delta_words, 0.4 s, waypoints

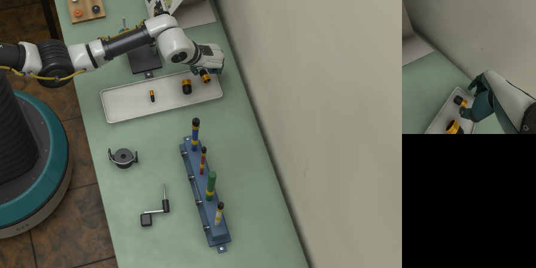R 79 1651 977, 0 100 0, 92 0 39, 29, tips 15 16 124, 15 77 125, 7 43 74, -10 40 66, -21 39 60. Base. Camera 1708, 3 91 42, 100 -4 0

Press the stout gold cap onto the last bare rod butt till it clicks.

R left 3 down 23 near 2 close 9t500506500i500493500m500500500r500500500l501500499 B500501500
